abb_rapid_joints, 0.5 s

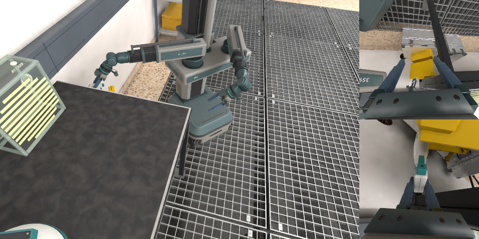R joints 105 64 58 4 -49 -7, -111 -830 734, -11 -65 -75, 99 -17 -1, 24. L joints -35 43 74 42 -89 -89, 389 -259 738, -36 -56 -74, 84 -54 0, 80. Torso joints 426. Camera 1017 -892 1662, -52 35 -78, 51 86 3
T_ROB_R: MoveAbsJ [104.9,64.0,58.3,4.2,-49.0,-6.9], vmax, fine, tool0;
T_ROB_R: g_MoveTo 23.9;
T_ROB_L: MoveAbsJ [-34.6,43.2,74.0,42.1,-88.7,-88.8], vmax, fine, tool0;
T_ROB_L: g_MoveTo 80.0;
Set_torso [425.8];

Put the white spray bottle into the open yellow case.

T_ROB_R: MoveAbsJ [104.7,79.3,73.6,14.0,-56.7,-24.5], vmax, fine, tool0;
T_ROB_R: g_MoveTo 0.0;
